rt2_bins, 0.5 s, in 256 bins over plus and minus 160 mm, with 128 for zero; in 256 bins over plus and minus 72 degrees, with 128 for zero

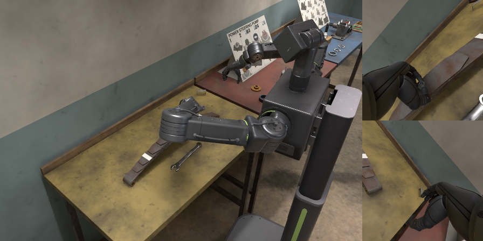R 433 -327 162, 0 0 -100, 99 10 0, 58, tips 12 4 105, 18 75 105, 4 74 105, -10 75 102, -23 76 91. L 494 106 103, -1 1 -100, -98 22 1, 5, tips 15 -26 89, 15 -51 91, 6 -37 58, -8 -34 51, -17 -33 47. Base. Camera -122 1065 1038, 41 -67 -61, -85 -53 1

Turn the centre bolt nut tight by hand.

0 128 128 128 128 128 128 72 128 128 128 128 128 128 128 128 128 128 128 128 128 128 128 128 127 128 129 128 47 255 128 128 128 128 128 128 128 128 126 128 128 126 127 127 126 128 128 128
